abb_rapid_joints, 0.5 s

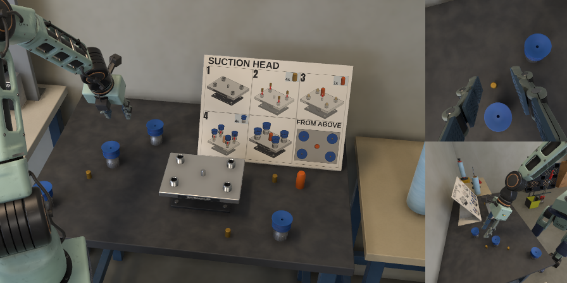R joints -5 37 -35 110 72 20 116, 588 -231 976, 47 -19 -86, -35 -94 1, 45. Torso joints 410. Base. Camera -705 -160 1930, 74 -20 -64, -26 -97 0
MoveAbsJ [-5.2,37.1,-35.3,109.9,72.1,19.6,116.2], vmax, fine, tool0;
g_MoveTo 44.9;
Set_torso [410.0];
Set_base [0.0,0.0,0.0];

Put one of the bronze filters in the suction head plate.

MoveAbsJ [0.5,47.0,-24.7,108.2,105.4,14.0,84.8], vmax, fine, tool0;
g_MoveTo 41.7;
Set_base [-0.1,-0.3,0.0];
